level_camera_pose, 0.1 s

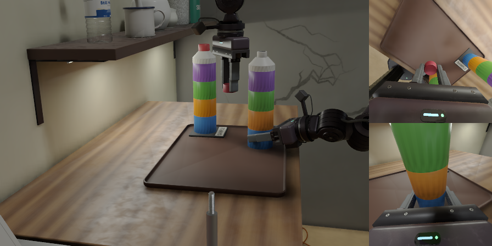R 198 358 1095, -77 28 57, 60 0 80, 68. L 108 201 1015, 0 100 1, -36 -1 93, 32. Base. Camera 393, -1 28 96, 100 3 0
R550590524423528557560500580068 L527550504500600501464499593032 B500500500

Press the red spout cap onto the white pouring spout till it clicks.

R549589524423528557560500580059 L534536509500600500464500593023
